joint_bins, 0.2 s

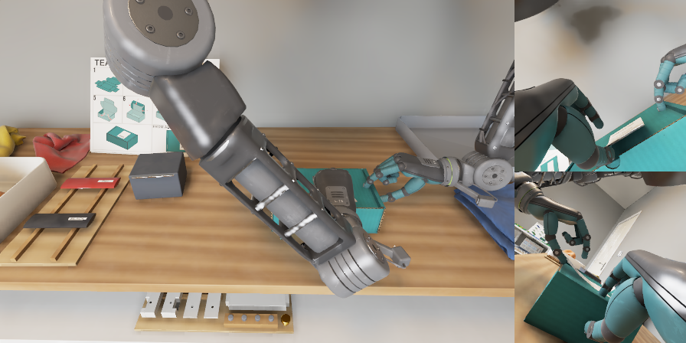R joints -46 30 -45 60 -6 73 -13, -112 -134 62, 37 61 -70, 37 60 71, 23, tips 15 21 124, 15 73 125, 6 44 74, -10 40 66. L joints -36 12 -82 47 46 93 -44, -115 1 102, 67 -33 -67, -60 30 -74, 17, tips 15 -24 124, 15 -69 125, 6 -43 74, -10 -40 66. Torso joints 590. Base. Camera -486 324 471, 76 -33 -55, -41 -91 -1

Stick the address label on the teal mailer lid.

128 128 128 128 128 128 128 22 128 128 128 128 128 128 128 128 128 128 128 128 128 128 128 131 128 126 126 36 128 128 128 127 128 128 128 128 127 128 128 127 128 128 128 128
